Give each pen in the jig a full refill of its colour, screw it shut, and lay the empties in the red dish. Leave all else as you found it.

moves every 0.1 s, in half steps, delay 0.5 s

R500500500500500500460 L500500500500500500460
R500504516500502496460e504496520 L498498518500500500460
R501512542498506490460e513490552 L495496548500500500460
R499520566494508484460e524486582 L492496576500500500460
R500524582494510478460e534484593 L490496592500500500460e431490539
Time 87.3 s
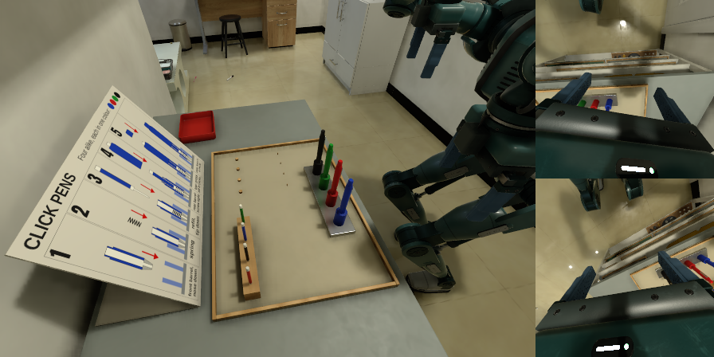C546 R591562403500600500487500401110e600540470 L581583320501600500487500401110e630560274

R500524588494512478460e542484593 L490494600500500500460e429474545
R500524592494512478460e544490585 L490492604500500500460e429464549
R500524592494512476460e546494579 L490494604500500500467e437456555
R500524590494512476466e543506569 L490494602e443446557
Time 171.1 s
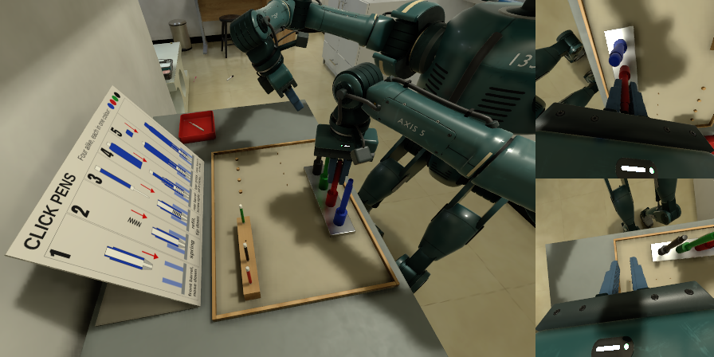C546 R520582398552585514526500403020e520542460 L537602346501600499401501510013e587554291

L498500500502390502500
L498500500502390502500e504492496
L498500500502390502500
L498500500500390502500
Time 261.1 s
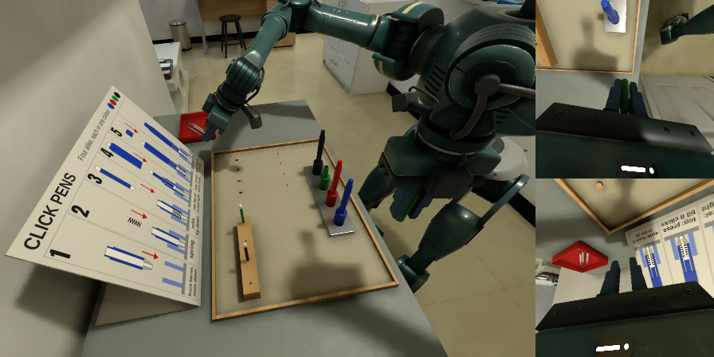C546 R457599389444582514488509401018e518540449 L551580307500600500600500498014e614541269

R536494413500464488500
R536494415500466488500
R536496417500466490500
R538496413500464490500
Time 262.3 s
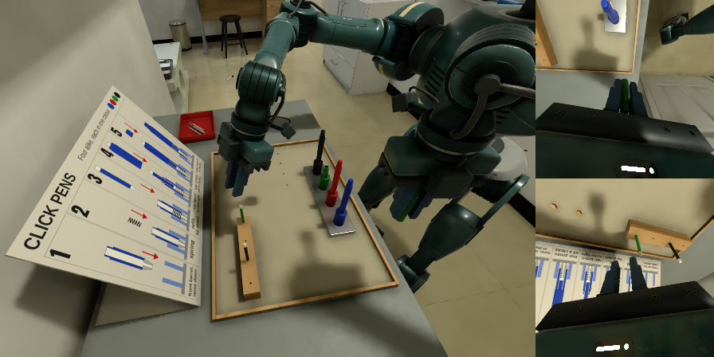C546 R481595334472593479563502423018e517541419 L551580307500600500600500498014e614541269

R500500500
hold
hold
R500520500
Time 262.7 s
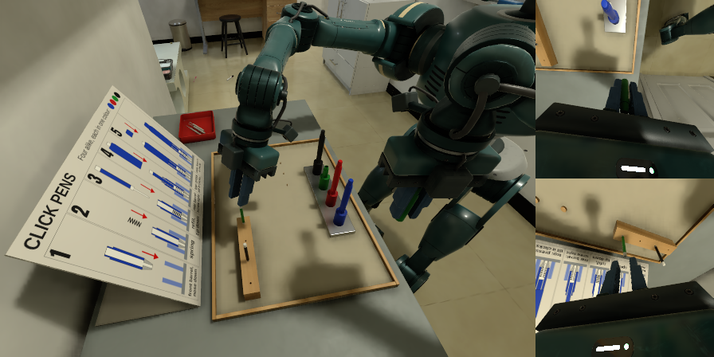C546 R483595329475594476568500427018e518542414 L551580307500600500600500498014e614541269

R500538498e498512494
R500544498e498514494
R500536500e498512498
R500522500
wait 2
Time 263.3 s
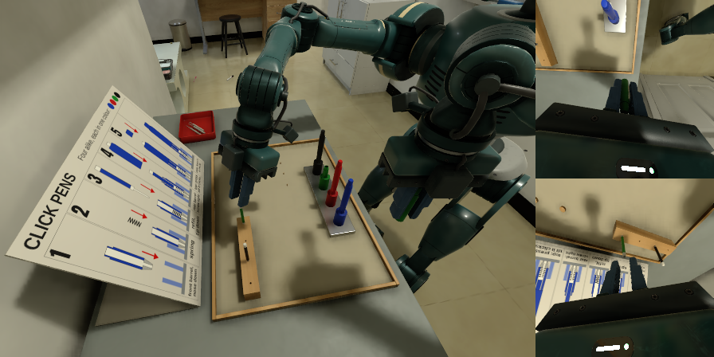C546 R483596329475594476569500427018e518543414 L551580307500600500600500498014e614541269

hold
R500500500500500500482
hold
hold
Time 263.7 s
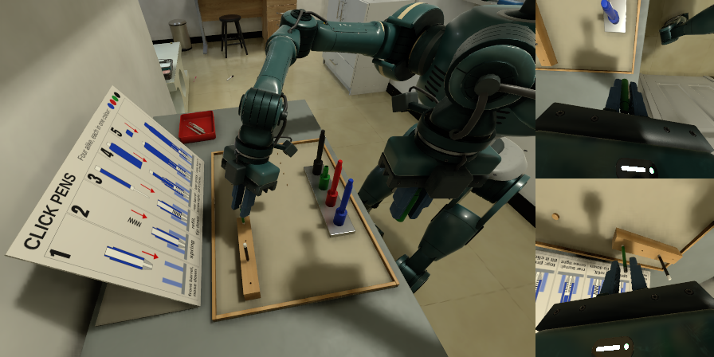C546 R483604329475594476568500427018e518545413 L551580307500600500600500498014e614541269

hold
hold
hold
R500482500
R500452500
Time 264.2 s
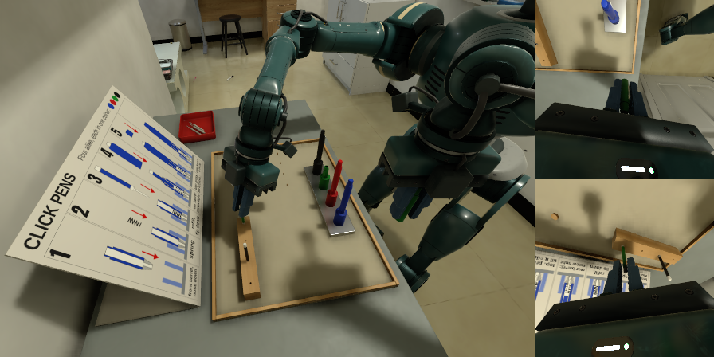C546 R483604329475594476568500427007e518545413 L551580307500600500600500498014e614541269

R508426504
R520414514500504500500
R543426527502508500500
R569456543502512498500
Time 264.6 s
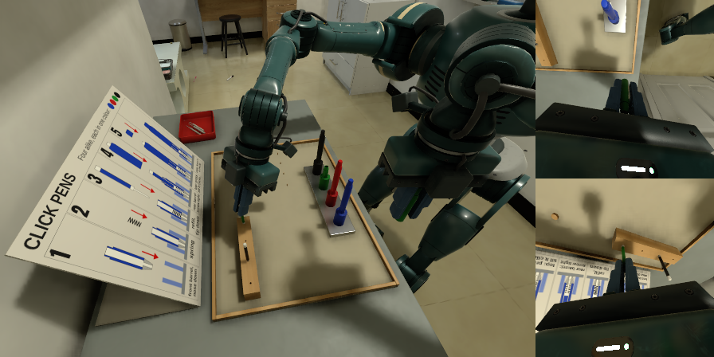C546 R483603329475594476568500427005e518545413 L551580307500600500600500498014e614541269

R585480550500514498500
R589490554500514498500
R591492556500514498500e507470548
R591492556502516498500
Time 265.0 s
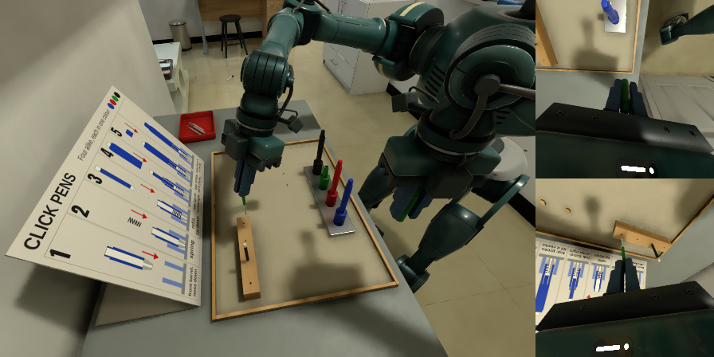C546 R486588331474594477567500426005e518539415 L551580307500600500600500498014e614541269

R591492556502516498500
R593494554500516498500
R583494550500514498500
R569494543502510498500
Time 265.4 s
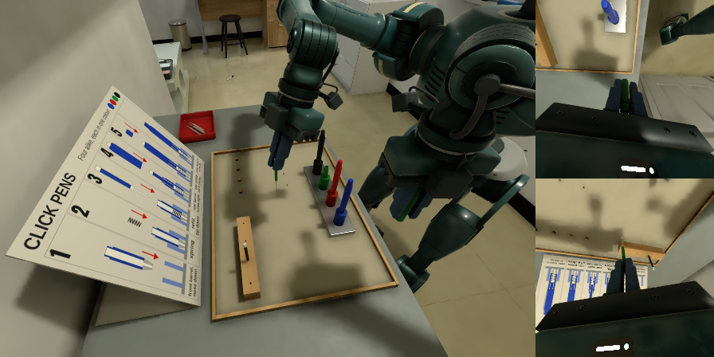C546 R505583342472594479559500420005e519532427 L551580307500600500600500498014e614541269

R547498527502508498500
R524500513e506488502
R510500506
R504500502
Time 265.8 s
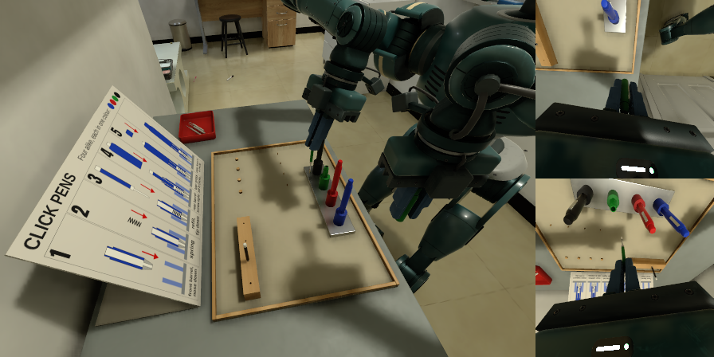C546 R524581354470594482550499413005e521526435 L551580307500600500600500498014e614541269

R502500500
hold
hold
hold
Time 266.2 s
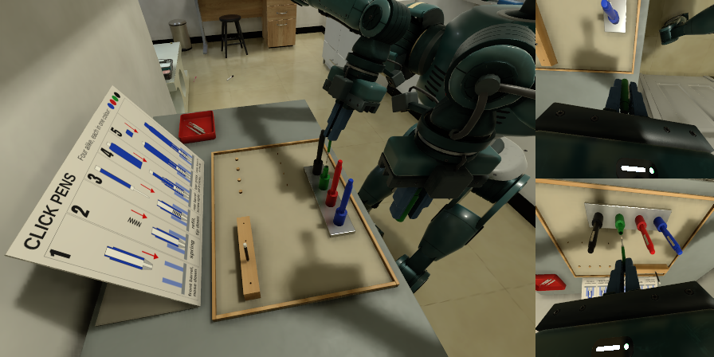C546 R533580359470594484545500411005e522523437 L551580307500600500600500498014e614541269

R500528502
R500554502
R500560502
R502548500
R502528500
hold
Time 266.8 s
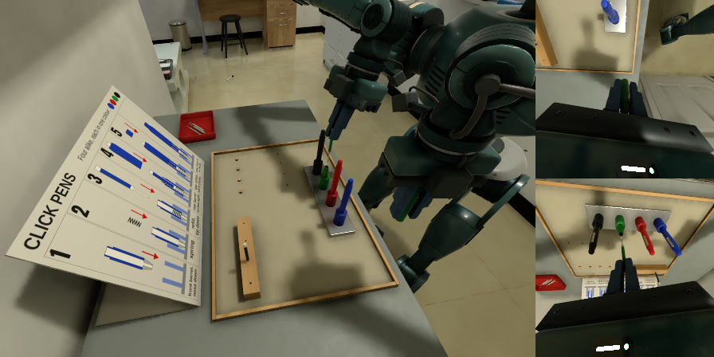C546 R533580359470594484546500411005e522524437 L551580307500600500600500498014e614541269

hold
hold
hold
R500514500
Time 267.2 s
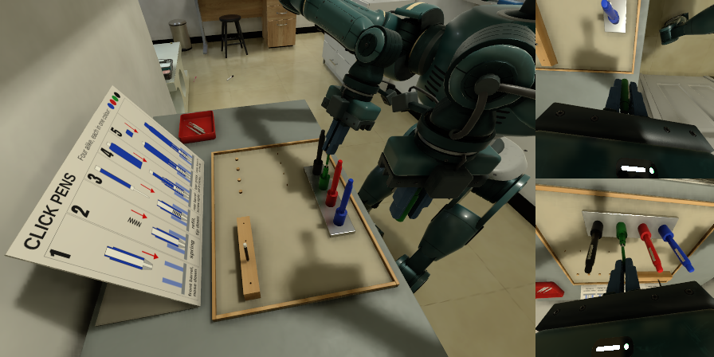C546 R533591359470594485545500411005e520528436 L551580307500600500600500498014e614541269

R500530500
R500534500
R500528500e498506494
R502518500
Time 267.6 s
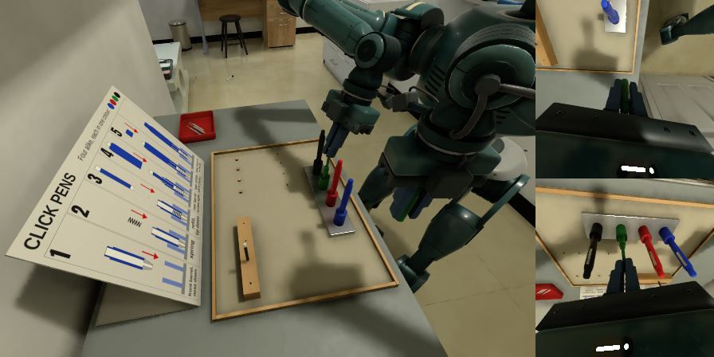C546 R533593359470594484546500411005e520528435 L551580307500600500600500498014e614541269

hold
hold
hold
R500500502500500500515
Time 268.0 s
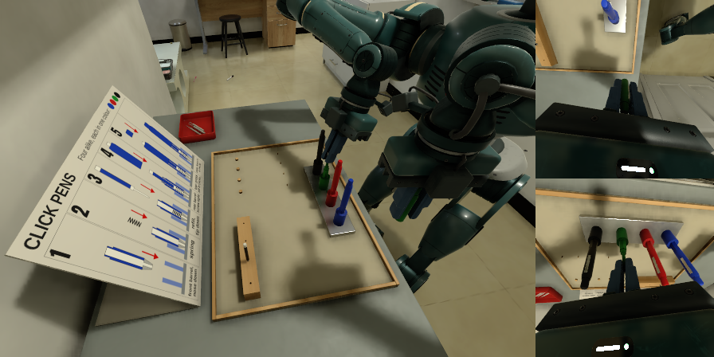C546 R533597359470594485545500411005e519531434 L551580307500600500600500498014e614541269

hold
hold
hold
R500482498
R500452498
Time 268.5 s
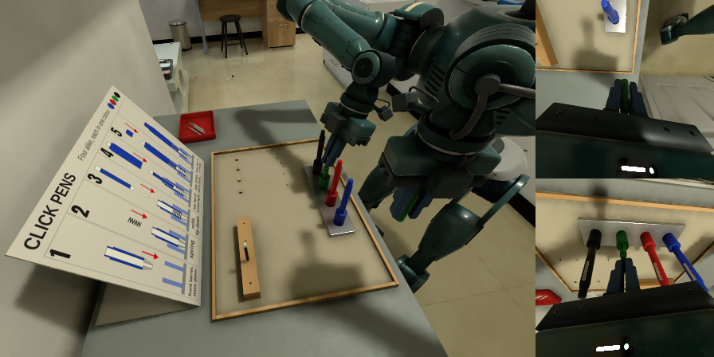C546 R533600359470594484545500411005e519531434 L551580307500600500600500498014e614541269

R498424502
R496410508500502498500
R491426530504504490500 L494500514500496500500
R483464562510506478500 L487500540500490500500
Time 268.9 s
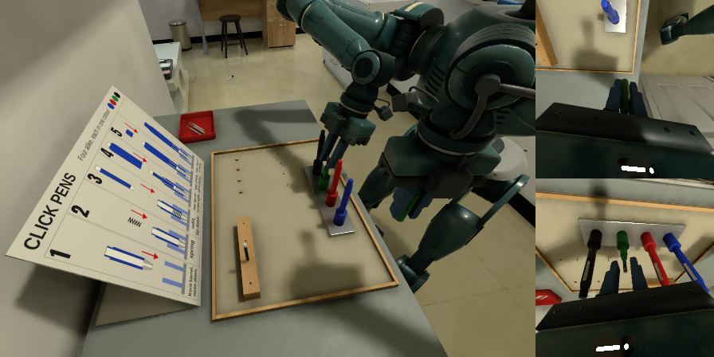C546 R533600360470594484545500411020e519531434 L551580307500600500600500498014e614541269

R476494585513506468500e504526582 L479500566500486500500
R474506591513508466500e506534582 L474500585500482500500
R476506591513508466500e510536578 L472502595500480502500
R476506591513508468500e513534570 L472502595500480502500
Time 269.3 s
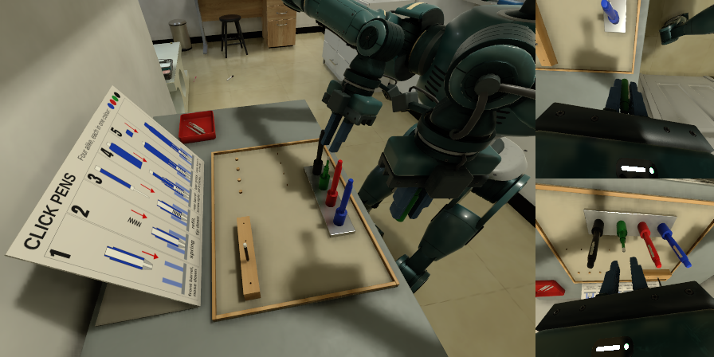C546 R533585360470594484545499411020e521525438 L551580307500600500600500498014e614541269

R476506591513508468500e515534562 L472502595502480500500
R476506591513508468500e515534554 L472502595502480500500
R476504591513508468500e517530548 L472504597500480500500
R476504589513508468500e517524540 L472504595500480502500
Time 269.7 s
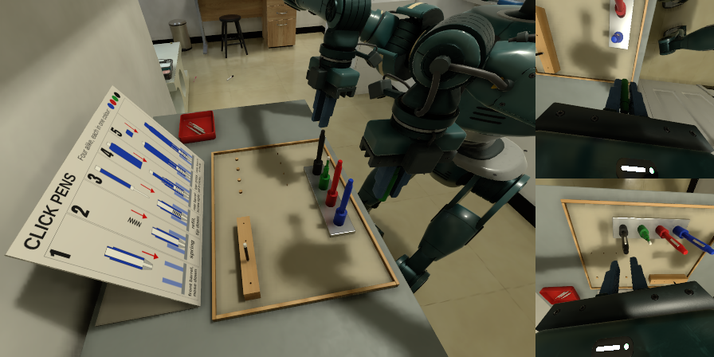C546 R528581377490599493540498409020e522530454 L547580319500600500600500508014e605540275

R476502589515508468500 L476518581502482502500
R476502591515508466500 L481540558502486502500
R478502580513506470500e512512522 L489548534500492500500
R481502566511504476500e512486512 L496534516
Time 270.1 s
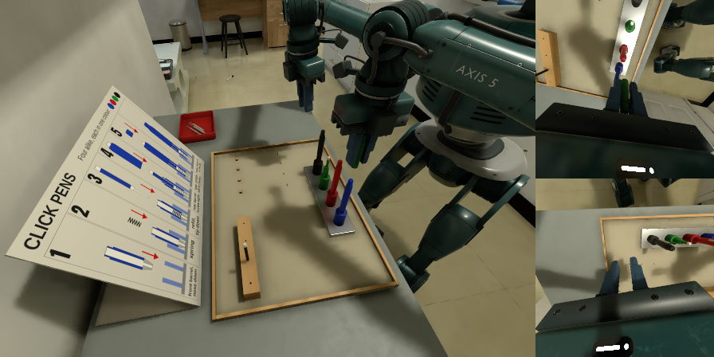C546 R523582396515599502535497406020e526537468 L541581340500600500597500523014e593537288

R487500544508504486500e510472504 L500518502
hold
R498500504502500500500 L500502500
R500500500
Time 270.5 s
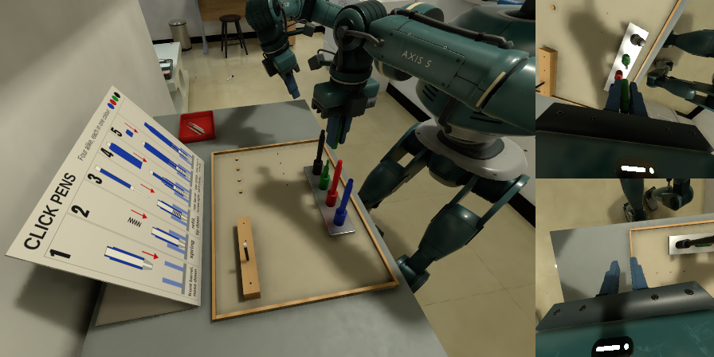C546 R518582416540591510528498404020e529543477 L535585357500600500593500536014e584538301

hold
hold
hold
L500524500
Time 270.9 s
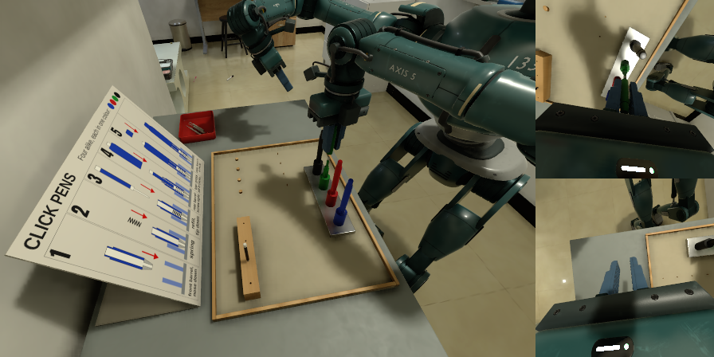C546 R515583426551585513525500403020e531540479 L535590359500600500593500537014e583540302

L500546500
L500542500
L500526500
L500514500
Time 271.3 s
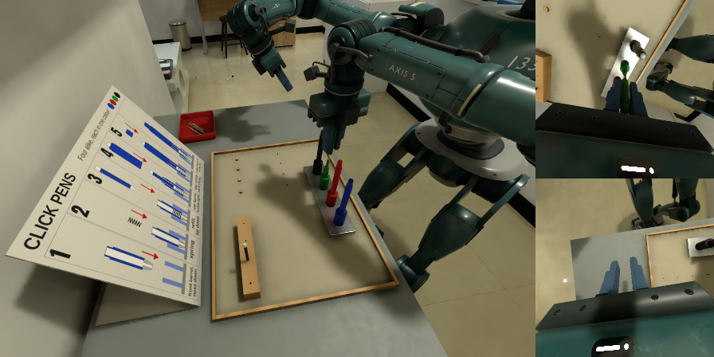C546 R515583426551585514526500403020e531540478 L535590359500600500593500537014e583540302

hold
L500502500
hold
hold
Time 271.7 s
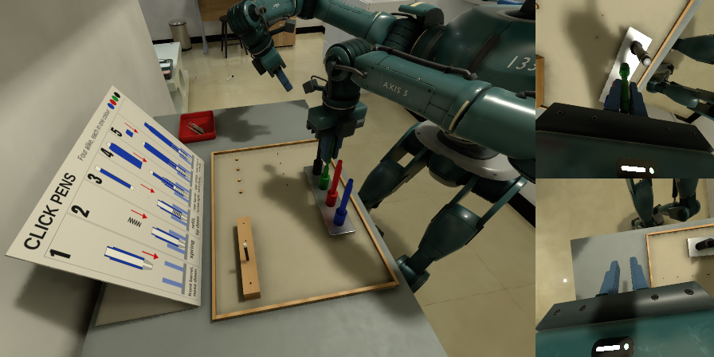C546 R515583426551585514526500403020e531540478 L535598360500600500593500537014e582544301

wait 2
L500504500
L500508500
L500510500
L500510500
L500508500
L500506500
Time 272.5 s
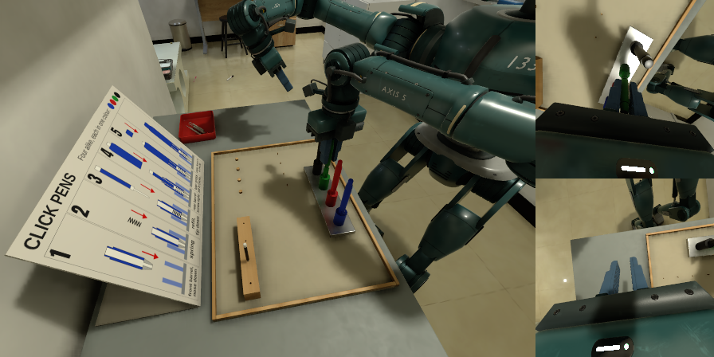C546 R515583426551585514526500403020e531540478 L535599360500600500593500537014e582545301

hold
hold
L498500500500546500500
L498500500500592500500e500502500
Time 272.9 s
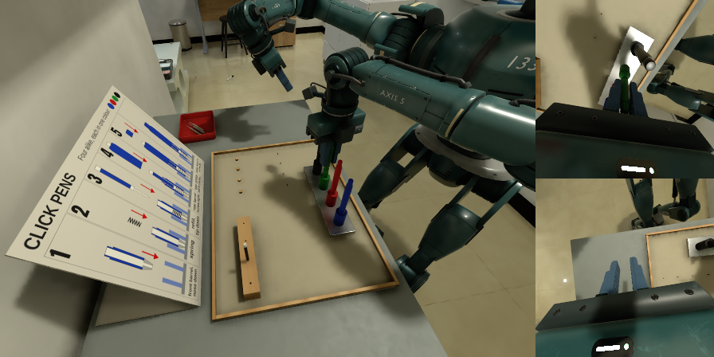C546 R515583426551585514526500403020e531540478 L535601360500600500593500537014e582546301

L500502500500608500500
L500502500500608500500
L500502500500610500500
L500502500500610500500e500506498
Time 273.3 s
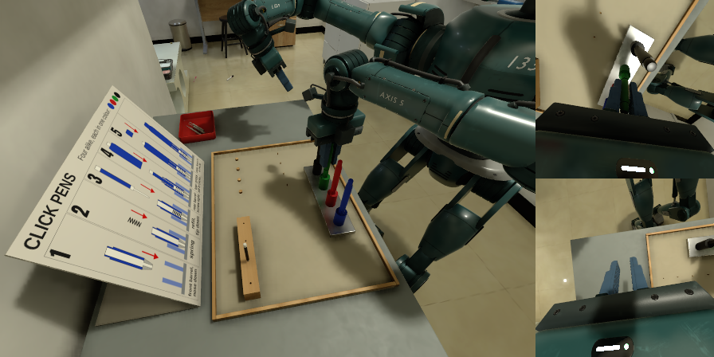C546 R515583426551585514526500403020e531540478 L535602360500600500593500537014e582546301

L500502500500610500500
L500502500500610500500
L500502500498610500500
L500502500498610500500e500502500
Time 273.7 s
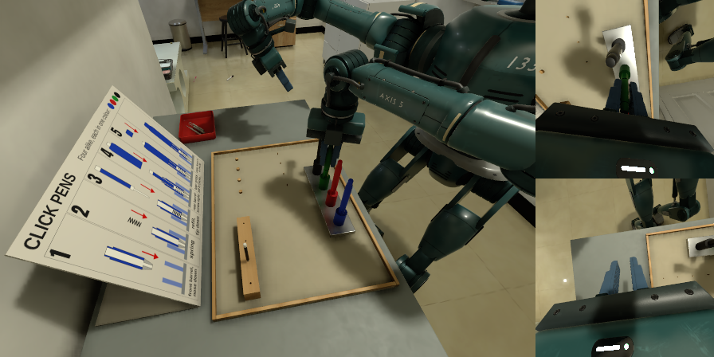C546 R515583426551585514526500403020e531540478 L535602359500600500593500464014e582548301

L500502500498610498500
L500502500500610498500
L500502500500610500500
L500502500498610500500e500502500
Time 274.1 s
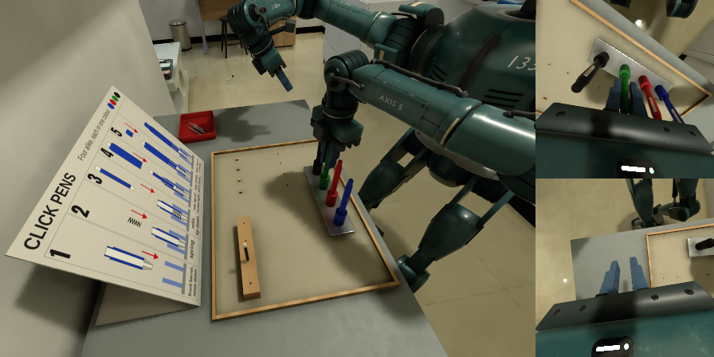C546 R515583426551585514526500403020e531540478 L535602359500600500536500407014e582549301

L500502500498610500500
L500502500498610500500
L500502498500610500500
L500502498500610500500e498502502
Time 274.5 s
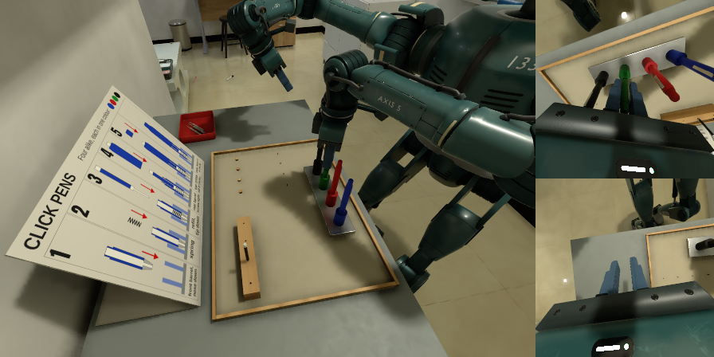C546 R515583426551585514526500403020e531540478 L535602359500600500446500416014e581551301

L500502498498612500500
L500502500498612500500
L500502500498610500500e500500500
L500502498498610500500
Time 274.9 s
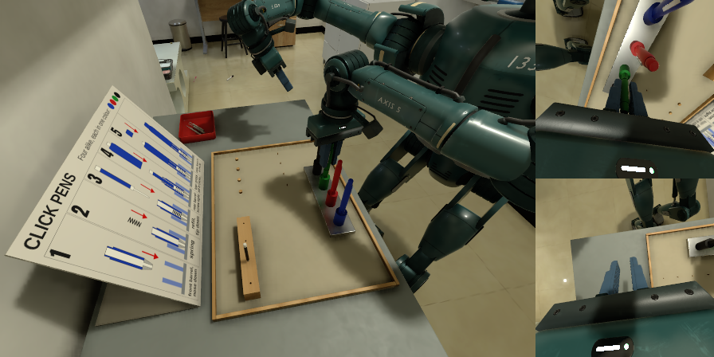C546 R515583426551585514526500403020e531540478 L535602360500600500404500473014e581552301

L498502498498610500500
L498502498500610500500
L498502500500610500500e500502500
L498502500498610500500
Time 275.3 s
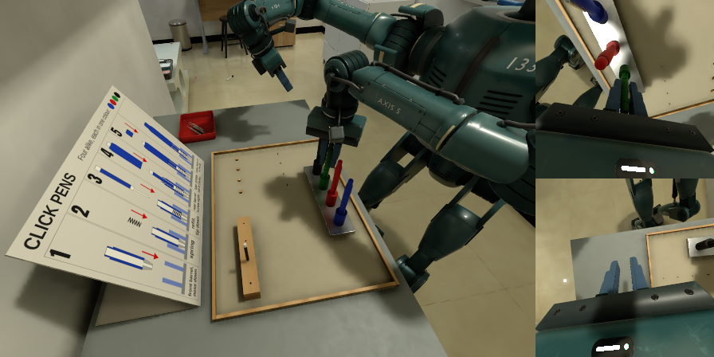C546 R515583426551585514526500403020e531540478 L535602360500600500416500554014e581553301

L500502500498612500500
L500502500500602500500
L498502498500564500500
hold
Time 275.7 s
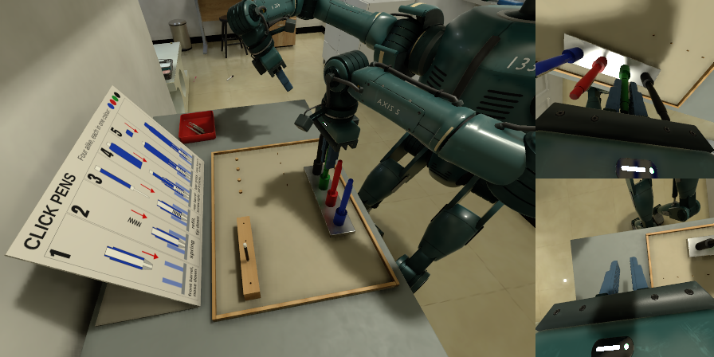C546 R515583426551585514526500403020e531540478 L535602360500600500493500600014e581554301

hold
L500502500
L500502500500492502514e500492500
L498502500500454502510
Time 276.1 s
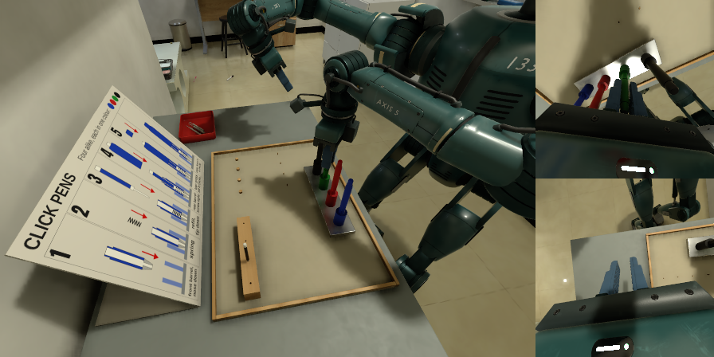C546 R515583426551585514526500403020e531540478 L535602360500600500560500580014e581554301

L498502500500410500500
L500500500502392500500
L500498500502390502500e502496496
L500498500500390500500
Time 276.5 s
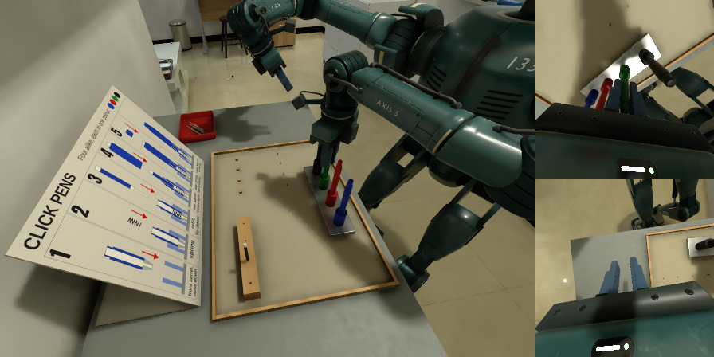C546 R515583426551585514526500403020e531540478 L535602360500600500567500574014e581555301

L500500500500390500500
L500502500500390500500e502494498
L500500500502390500500
L500500500502388500500
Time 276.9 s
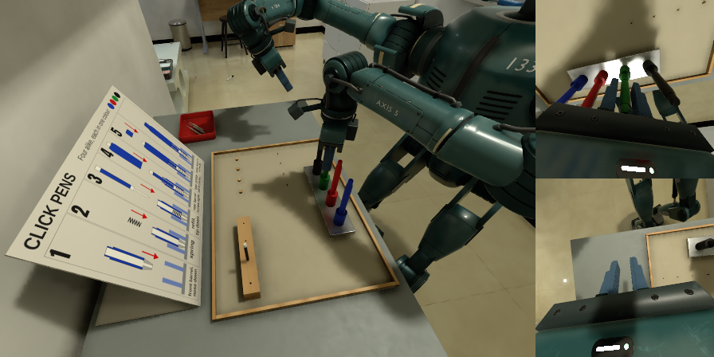C546 R515583426551585514526500403020e531540478 L535602359500600500508500600024e581554301

L500500500500390500500e500492502
L500500500500390500500
L500498500500392500500
L500500500500390500500
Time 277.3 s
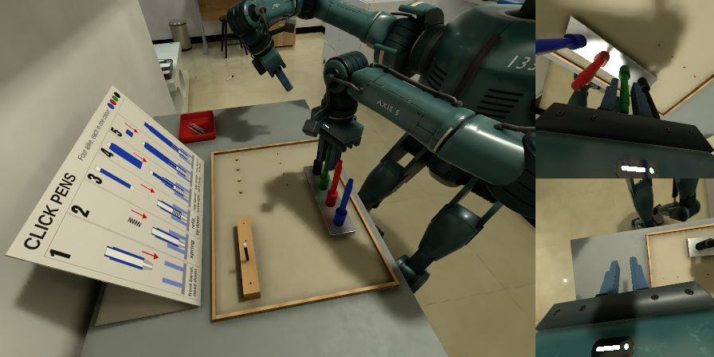C546 R515583426551585514526500403020e531540478 L535602359500600500432500573024e581553301

L500500500500390500500
L500500500502390500500e502490498
L500500500502390502500
L502500500500388500500
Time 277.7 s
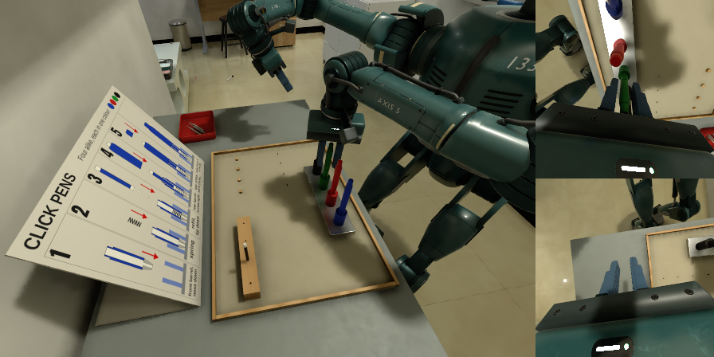C546 R515583426551585514526500403020e531540478 L535602359500600500400500499024e581552301

L500500500500388500500
L500500500502390500500
L500500500502390500500e502492498
L500500500500390500500
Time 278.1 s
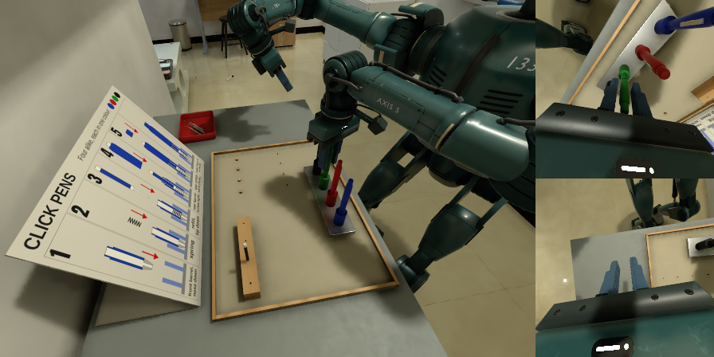C546 R515583426551585514526500403020e531540478 L535602359500600500426500433024e581551301

L500500500500390500500
L500500500500388500500e500492502
L500500500502390502500
L500500502502392502500
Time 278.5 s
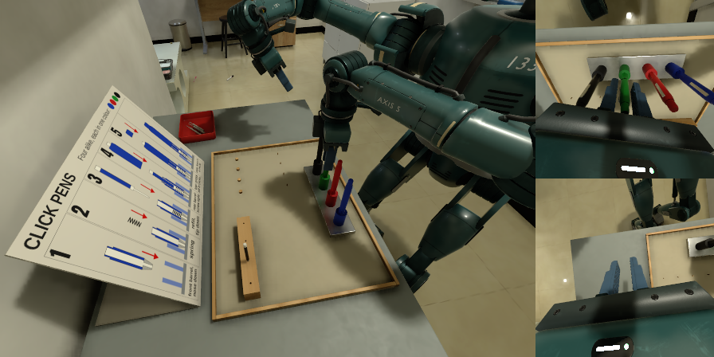C546 R515583426551585514526500403020e531540478 L535602359500600500500500400024e581551301

L500500500500390500500e502490500
L500500500500388500500
L500500500500396500500
L500500500502436500500
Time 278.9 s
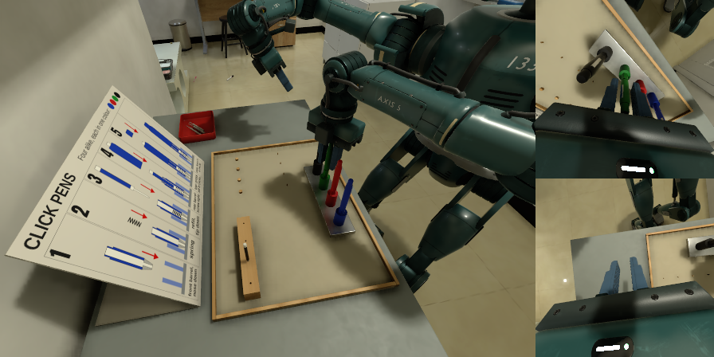C546 R515583426551585514526500403020e531540478 L535602359500600500581500441024e582548301

L500500500500478500500
hold
hold
L500500500500506500485
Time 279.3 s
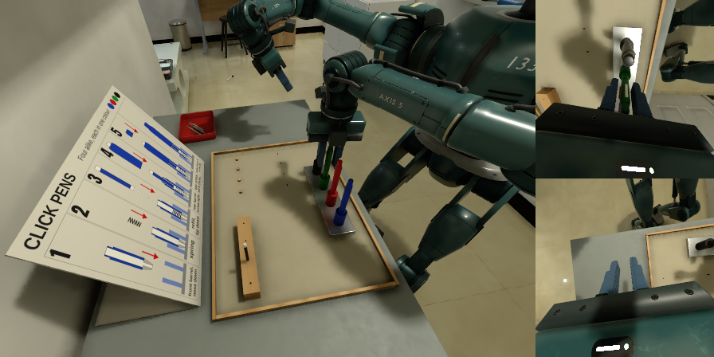C546 R515583426551585514526500403020e531540478 L535602360500600500600500510024e582547301

L500500500500518500500
L500500500500554500500e500498500
L500500500500590500500
L500500500500606500500
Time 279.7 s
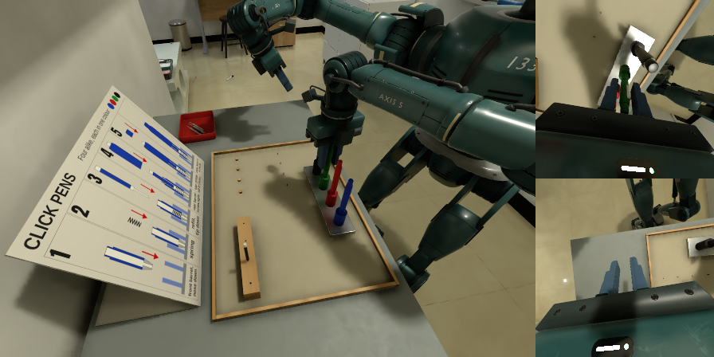C546 R515583426551585514526500403020e531540478 L535602359500600500593500538024e582547301

L500500500500608500495
L500500500500608500504e500506498
L500500500500608500500
L500500500498610500500
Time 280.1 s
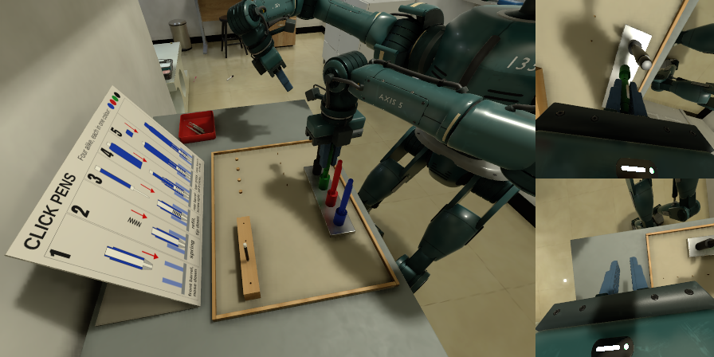C546 R515583426551585514526500403020e531540478 L535602359500600500598500519013e582547301

L500500500498610500500
L500500500498610500500e500502500
L500500500500610500500
L500500500500608500500
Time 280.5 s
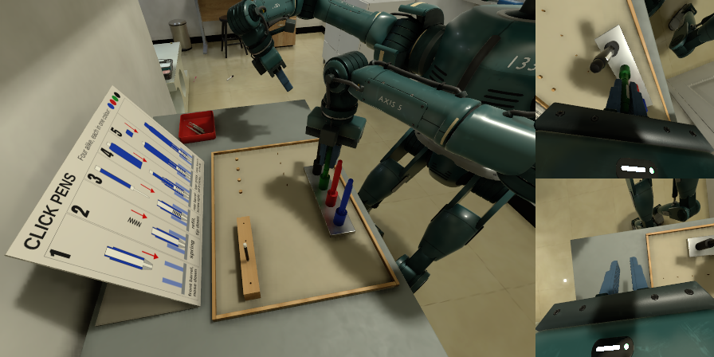C546 R515583426551585514526500403020e531540478 L535602359500600500581500442013e582549301

L500500500498608500500
L500500500498610500500e498498504
L500500500498610500500
L500500500498610500500
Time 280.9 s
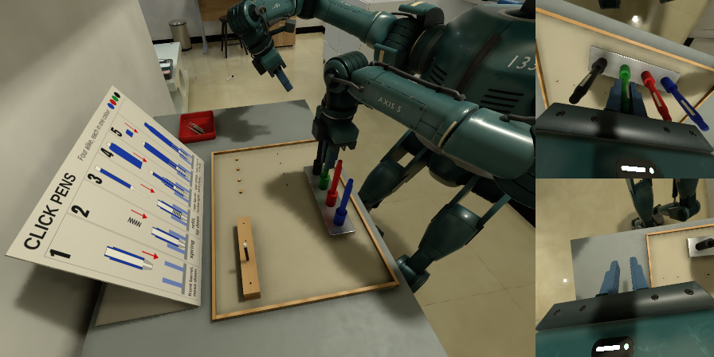C546 R515583426551585514526500403020e531540478 L535602360500600500512500401013e581550301

L500500500498608500500
L500500500498610500500e500500500
L500500500500610500500
L500500500500608500500
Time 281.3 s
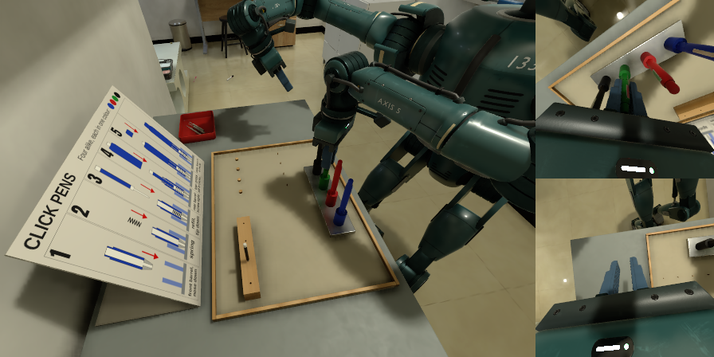C546 R515583426551585514526500403020e531540478 L535602360500600500435500424013e581551301

L500500500498610500500
L500500500498610500500e500500500
L500500500500610500500
L500500500500608500500
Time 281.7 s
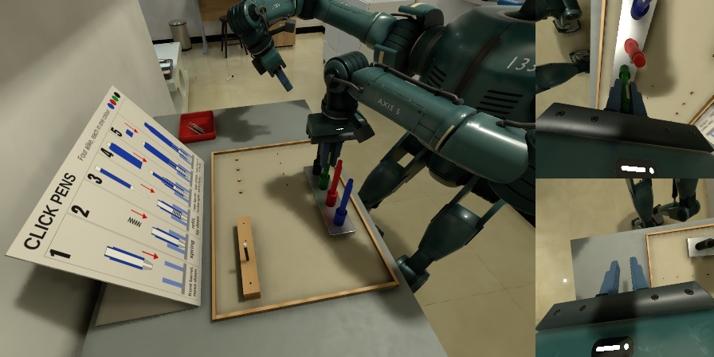C546 R515583426551585514526500403020e531540478 L535602360500600500400500496013e581552301

L500500500498608500500
L500500500498610500500e502498498
L500500500500610500500
L500500500500610500500
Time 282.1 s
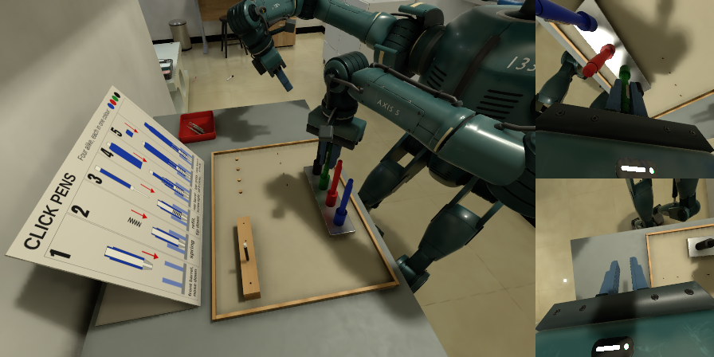C546 R515583426551585514526500403020e531540478 L535602360500600500437500578013e581553301

L500500500500602500500
L500500500500564500500
L500500500500522500500
hold
